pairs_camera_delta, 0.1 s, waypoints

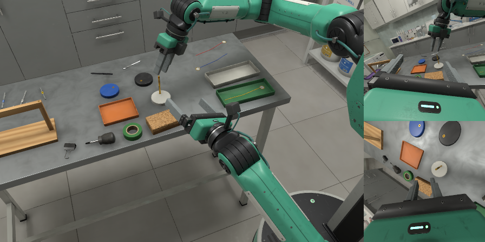R -67 -168 1031, -38 77 51, 51 -29 81, 32. L 14 -46 844, -55 -61 57, 75 -5 66, 110. Camera 1646, 0 -67 -74

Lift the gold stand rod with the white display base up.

R: position x=-4 y=-2 z=+7 rotation rx=+2.0 ry=+9.3 rz=-1.1 | L: position x=+0 y=+0 z=+6 rotation rx=+0.1 ry=-0.2 rz=+0.1
